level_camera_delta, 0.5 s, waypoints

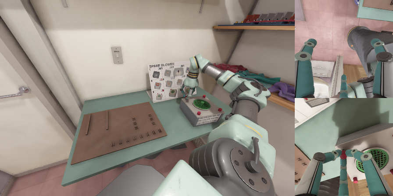R 281 403 571, 0 100 0, 80 0 -61, 12, tips 0 -14 146, 11 6 145, -13 6 146. L -395 180 -46, 0 100 0, 58 0 81, 142, tips 0 82 147, 71 -41 147, -71 -41 147. Base. Head -42 36. Camera 527, 0 59 81, 100 0 0

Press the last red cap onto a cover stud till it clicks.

R500512499500500500488t500516491i486489491m516486489 L500500500 B500500500
